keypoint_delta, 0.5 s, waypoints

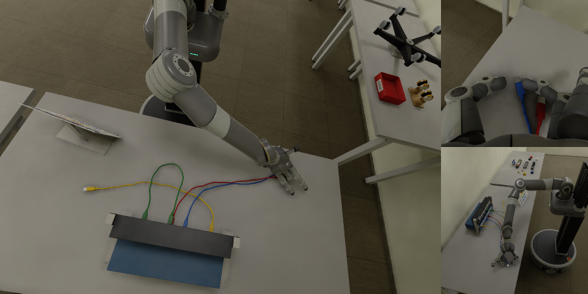R 466 807 299, 74 67 10, 23 -10 -97, 29, tips 0 -27 157, 30 125 157, 0 25 160, -30 124 158. Base. Camera 820, 16 90 41, 98 -18 0

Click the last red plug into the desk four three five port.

R498501508498498504500500514t500500500m500500500r500502497 B500500500
